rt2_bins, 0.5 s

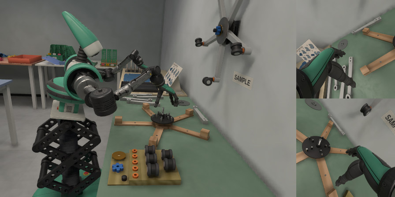R 495 -319 204, -2 0 -100, 99 11 -2, 96, tips 15 -12 123, 21 106 124, 4 106 125, -13 107 122, -28 104 102. L 550 138 229, -1 -1 -100, -100 0 1, 96, tips 15 12 123, 21 -106 124, 4 -106 125, -12 -107 122, -28 -104 102. Base. Camera 4 -1296 590, 35 88 -31, 93 -35 6

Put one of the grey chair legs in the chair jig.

0 127 127 126 129 126 128 0 128 128 128 128 128 128 128 128 128 128 128 128 128 128 128 127 129 127 129 127 128 0 128 128 128 128 128 128 128 128 128 128 128 128 128 128 128 128 128 128
